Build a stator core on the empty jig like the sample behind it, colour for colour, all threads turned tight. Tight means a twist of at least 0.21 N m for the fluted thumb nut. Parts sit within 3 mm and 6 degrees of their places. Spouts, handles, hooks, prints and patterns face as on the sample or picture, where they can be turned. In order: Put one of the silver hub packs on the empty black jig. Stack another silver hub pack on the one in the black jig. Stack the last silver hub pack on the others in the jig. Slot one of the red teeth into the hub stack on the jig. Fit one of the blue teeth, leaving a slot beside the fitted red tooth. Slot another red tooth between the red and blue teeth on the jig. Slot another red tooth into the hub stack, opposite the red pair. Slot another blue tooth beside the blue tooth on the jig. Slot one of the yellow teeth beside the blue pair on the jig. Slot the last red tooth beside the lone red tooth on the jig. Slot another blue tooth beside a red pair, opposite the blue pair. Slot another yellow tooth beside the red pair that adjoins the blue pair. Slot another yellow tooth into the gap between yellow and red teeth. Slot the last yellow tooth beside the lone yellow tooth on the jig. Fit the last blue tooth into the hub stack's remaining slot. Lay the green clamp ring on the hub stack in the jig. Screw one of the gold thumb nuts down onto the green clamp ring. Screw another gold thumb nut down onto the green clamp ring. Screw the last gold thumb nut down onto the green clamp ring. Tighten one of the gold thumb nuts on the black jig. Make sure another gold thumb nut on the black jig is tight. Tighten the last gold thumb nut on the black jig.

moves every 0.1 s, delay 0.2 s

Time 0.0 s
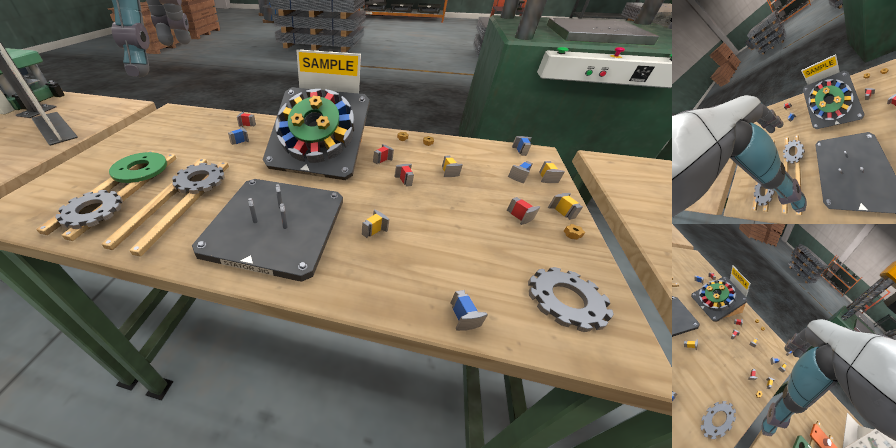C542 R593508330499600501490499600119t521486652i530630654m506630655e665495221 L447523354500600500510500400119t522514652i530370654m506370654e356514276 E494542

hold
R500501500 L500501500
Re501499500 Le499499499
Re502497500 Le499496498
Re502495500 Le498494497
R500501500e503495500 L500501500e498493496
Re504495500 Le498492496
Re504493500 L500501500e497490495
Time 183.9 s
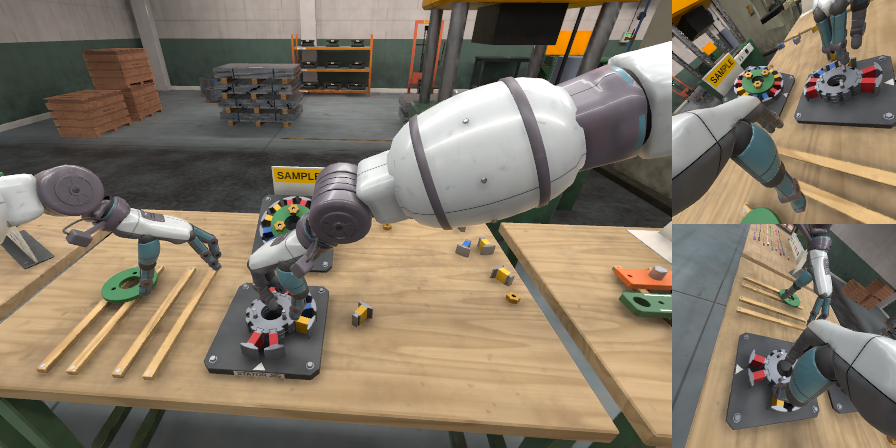C532 R478606351504600498413504550013t522535654i523583655m508554592e598504310 L418612377501600501419501441119t521514652i530372654m505370654e339539269 E504532

R555506536500504501500e536517485
R554506535500504500500e532518486
R554505535501504500500e530519486
R555505535501505500500e528520486
R555505535500505500500e525520487
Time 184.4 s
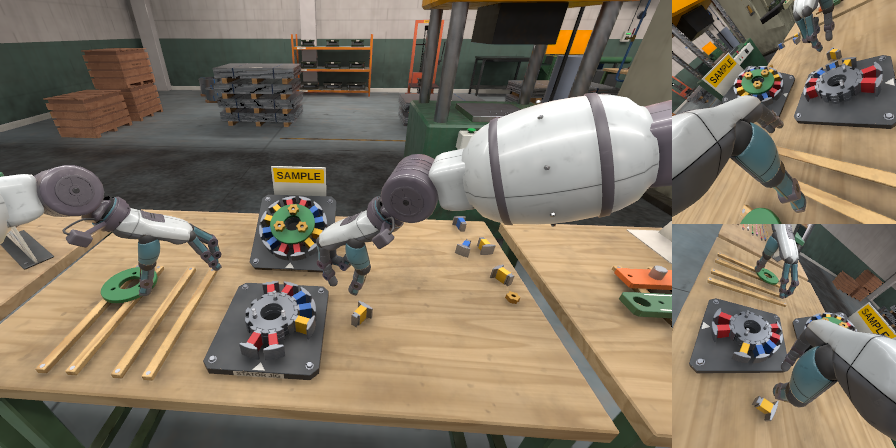C532 R506608369502600498417503556013t522535654i523582655m508554592e616512302 L417612377500600501419501441119t521514652i530372654m505370654e339538268 E504532

R555506535500504500500e522520488
R554505536501504500500e518519490
R555506535501504500500e516519491
R554505535501504500500e514517491
R555505535501505500500e510515494
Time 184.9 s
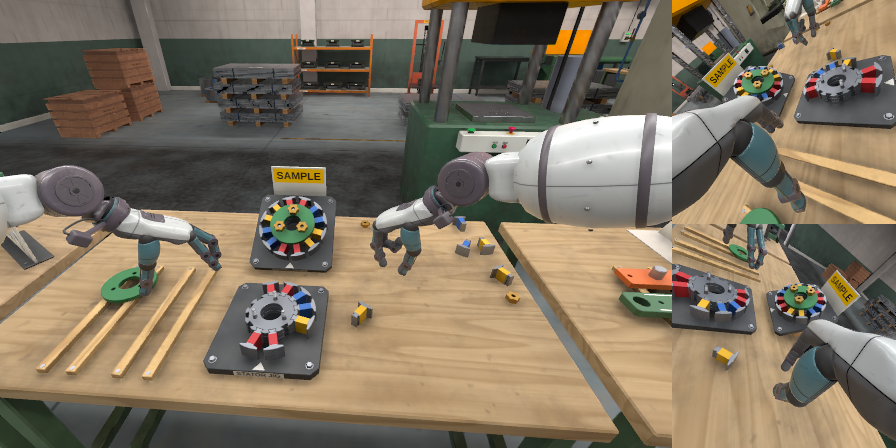C532 R534610387501600498421502562013t522535654i523582655m508554592e629522295 L417612377500600501419501441119t521514652i530372654m505370654e339538268 E504532

R554507535501505500500e508517497
R554505535501504500500e505517498
R554505535501504500500e502518501
R555505535501504500500e498517505
R552505534501504500500
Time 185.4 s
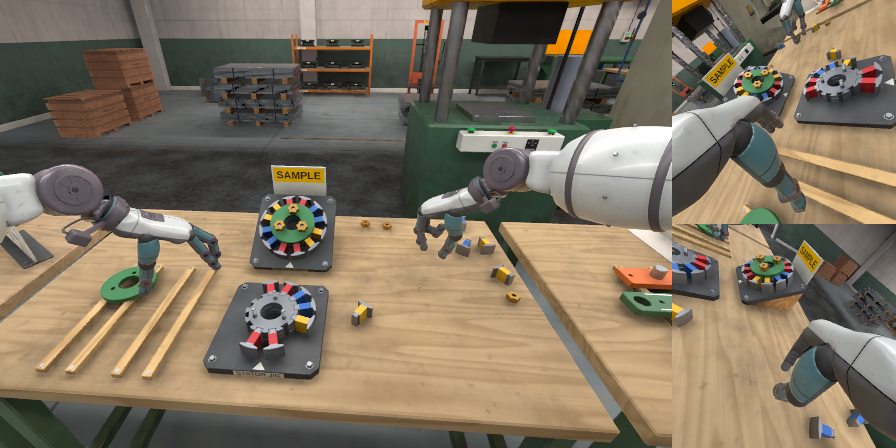C532 R562612404500600499426501567013t522535654i523582655m508554592e634531292 L417612377500600501419501441119t521514652i530372654m505370654e339538268 E504532

R547504531501504500500
R539506525500504499500
R531503520501503499500
R520501513
R509501506e497499502
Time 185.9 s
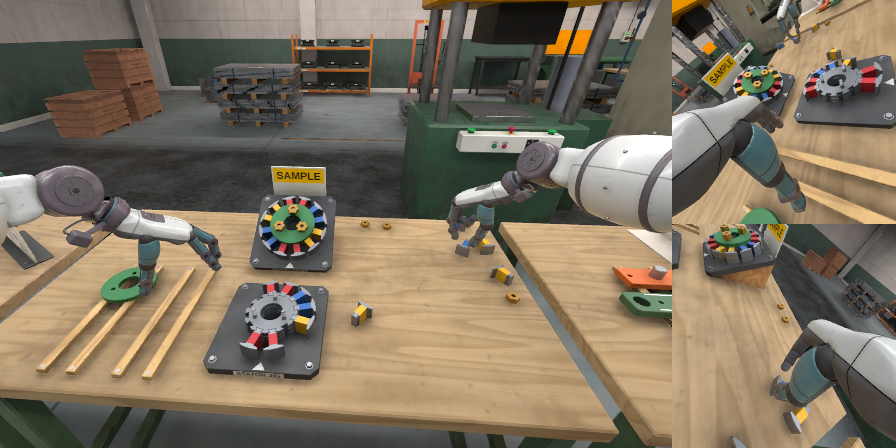C532 R586615420499600499431500572013t522535654i523582655m508554592e632541295 L417612377500600501419501441119t521514652i530372654m505370654e339539268 E504532

hold
hold
hold
hold
hold
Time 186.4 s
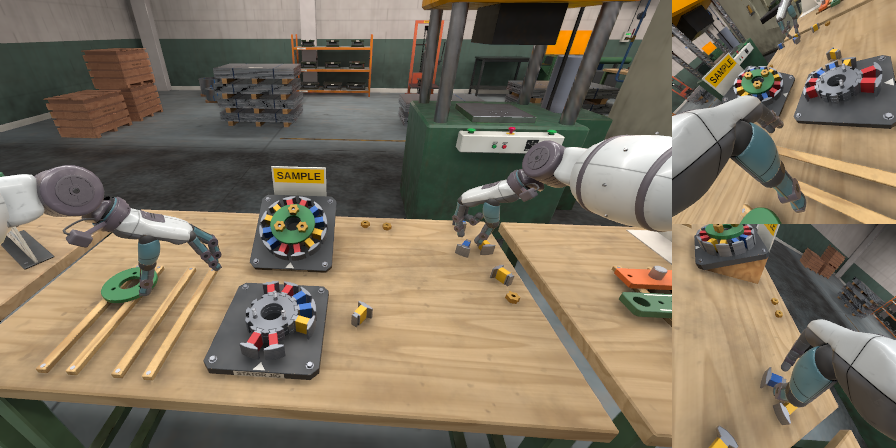C532 R590616422500600500431500573013t522535654i523582655m508554592e630542297 L418612377500600501419501441119t521514652i530372654m505370654e339539268 E504532

hold
R500502502500501500500
R499506504500502500500
R499511504
R499514502
R500514501
R501513500
